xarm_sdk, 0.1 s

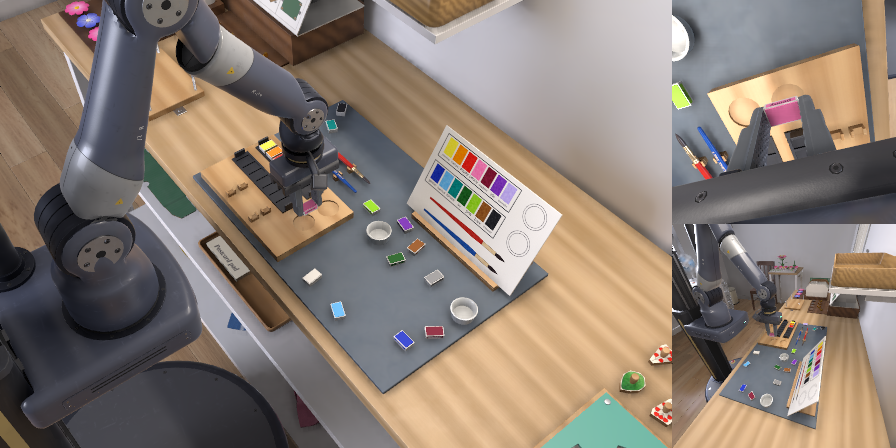R 424 -16 89, 1 -1 -100, -100 0 -1, 29. Base. Camera -35 -754 1056, 37 53 -76, 81 -59 -1
arm.set_servo_cartesian([423.9, -15.8, 88.8, -179.6, -0.4, -89.9])
arm.set_gripper_position(223)
base.move(0.0, 0.0, 0.0)

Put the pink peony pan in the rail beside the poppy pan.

arm.set_servo_cartesian([445.4, 43.8, 86.8, -179.8, 0.2, -89.6])
arm.set_gripper_position(178)
base.move(0.0, 0.1, 0.0)
